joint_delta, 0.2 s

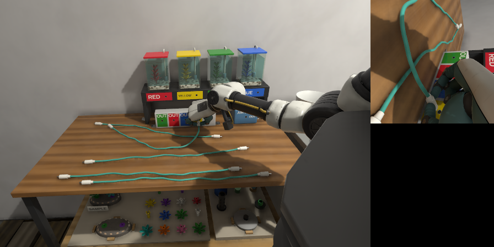R joints 22 10 68 18 -41 -63, 606 -333 30, 40 -44 -80, 74 68 0, 3, tips 18 33 107, 18 56 108, 7 46 62, -10 43 56, -22 42 50. Torso joints 434. Base. Camera 105 280 466, 60 -64 -48, -75 -67 -4

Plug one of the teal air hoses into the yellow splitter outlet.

R516500477505506492497t500508495i502490494m500500500r500500500l500500500 B500500500
